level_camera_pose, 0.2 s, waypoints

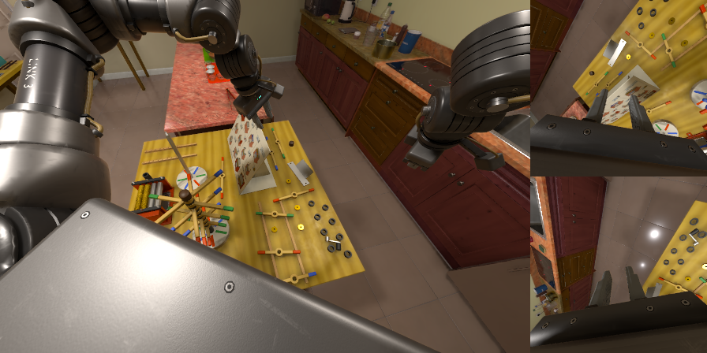R 393 340 304, 42 86 28, -60 50 -63, 26. L -2 352 482, 29 93 24, -64 37 -67, 38. Base. Head 22 54. Camera 760, 0 81 59, 100 0 0
R598585326542586528440550437026 L500588370529593524436537433038 B500500500 E500500

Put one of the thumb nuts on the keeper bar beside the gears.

R599585326542586528440550437026 L512610362520596517456525414038
